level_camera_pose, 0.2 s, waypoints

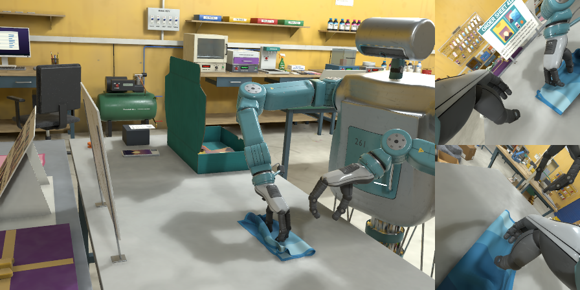R 190 552 1098, 0 100 0, 40 0 -92, 44, tips 15 18 124, 21 76 125, 4 76 125. L 280 419 950, -21 98 -4, 96 21 17, 38, tips 15 -20 124, 21 -73 125, 4 -73 125. Base. Camera 568, 1 27 96, 100 -5 0
R547638525500600500540500408044t500500500i500500500m500500500 L570605487479598496596521517038t500500500i500500500m500500500 B500500500

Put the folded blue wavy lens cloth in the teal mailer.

R548638525501600500540500408035t500505500i500496500m500495500 L570605488479598497596521517038i500501500 B500501500
